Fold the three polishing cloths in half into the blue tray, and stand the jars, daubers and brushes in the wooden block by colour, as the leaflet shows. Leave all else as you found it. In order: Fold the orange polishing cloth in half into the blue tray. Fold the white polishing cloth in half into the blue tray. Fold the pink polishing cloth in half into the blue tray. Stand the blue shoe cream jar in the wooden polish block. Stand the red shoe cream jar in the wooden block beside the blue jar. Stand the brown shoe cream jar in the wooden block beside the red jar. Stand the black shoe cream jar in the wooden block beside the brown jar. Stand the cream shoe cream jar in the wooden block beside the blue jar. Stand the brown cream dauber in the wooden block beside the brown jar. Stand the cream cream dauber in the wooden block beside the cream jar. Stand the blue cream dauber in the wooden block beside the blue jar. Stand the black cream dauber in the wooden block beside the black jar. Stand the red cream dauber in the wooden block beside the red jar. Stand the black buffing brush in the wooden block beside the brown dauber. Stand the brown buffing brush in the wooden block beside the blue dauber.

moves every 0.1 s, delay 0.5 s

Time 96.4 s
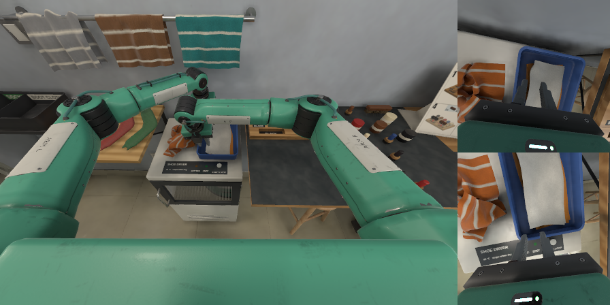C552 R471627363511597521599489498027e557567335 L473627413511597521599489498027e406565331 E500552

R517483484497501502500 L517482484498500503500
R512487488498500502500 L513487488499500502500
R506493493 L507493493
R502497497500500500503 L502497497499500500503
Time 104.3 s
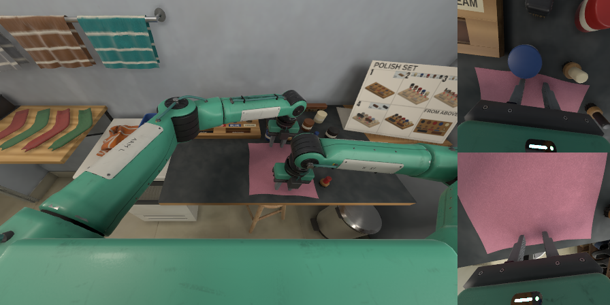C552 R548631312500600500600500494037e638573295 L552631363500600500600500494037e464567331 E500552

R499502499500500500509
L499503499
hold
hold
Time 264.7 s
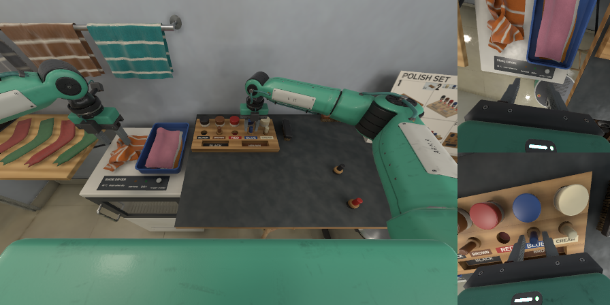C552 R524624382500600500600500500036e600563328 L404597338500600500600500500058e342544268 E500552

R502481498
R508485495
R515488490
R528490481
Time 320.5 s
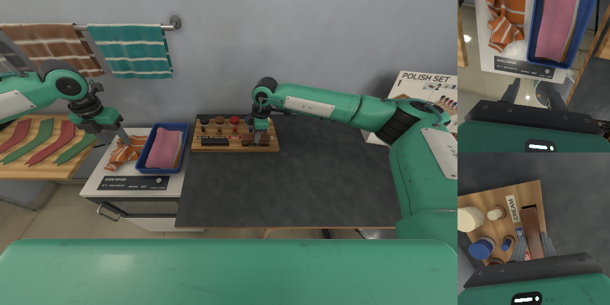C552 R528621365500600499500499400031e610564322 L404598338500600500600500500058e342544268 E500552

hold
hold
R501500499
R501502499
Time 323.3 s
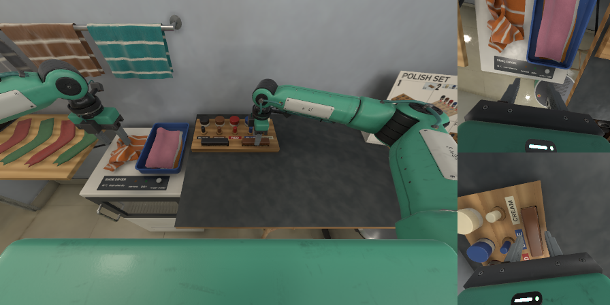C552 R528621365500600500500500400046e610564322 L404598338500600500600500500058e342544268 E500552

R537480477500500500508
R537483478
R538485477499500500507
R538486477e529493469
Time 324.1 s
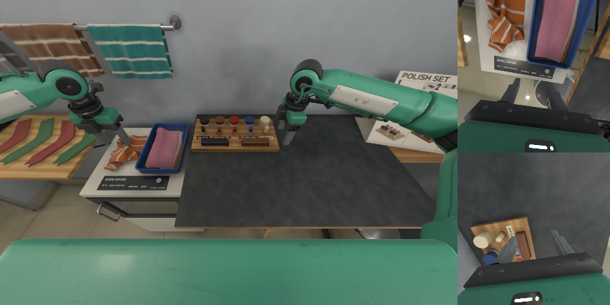C552 R549603352500600500500500400073e631556308 L404597339500600500600500500058e341544268 E500552

R519494488
R511497493
hold
hold
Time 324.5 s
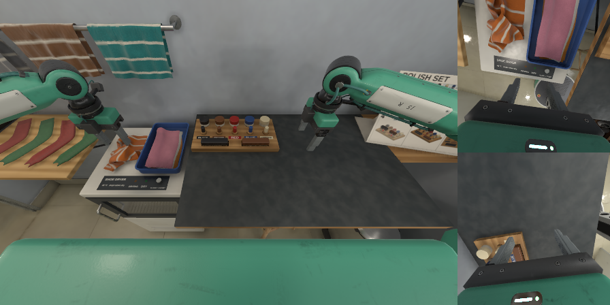C552 R567597342500600500500500400090e643553293 L404597339500600500600500500058e341544269 E500552

hold
hold
hold
hold
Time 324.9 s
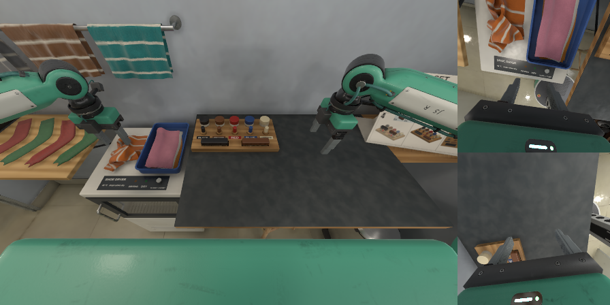C552 R574595338500600500500500400090e648553284 L404597339500600500600500500058e341544269 E500552

hold
hold
hold
hold
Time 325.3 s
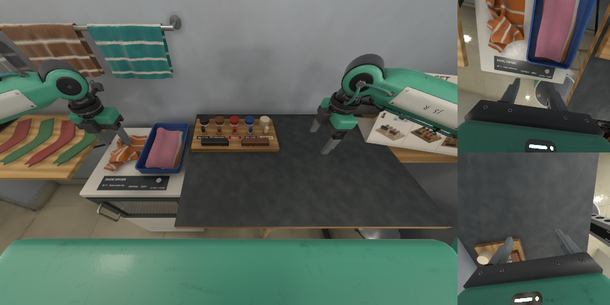C552 R574595338500600499500499400090e648553284 L404597339500600500600500500058e341544269 E500552

hold
hold
hold
hold
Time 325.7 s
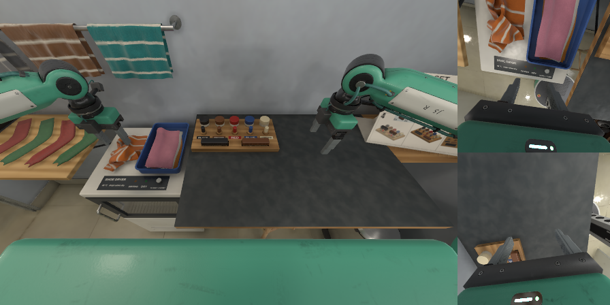C552 R574595338500600499500499400090e648553284 L404597339500600500600500500058e341544269 E500552

done
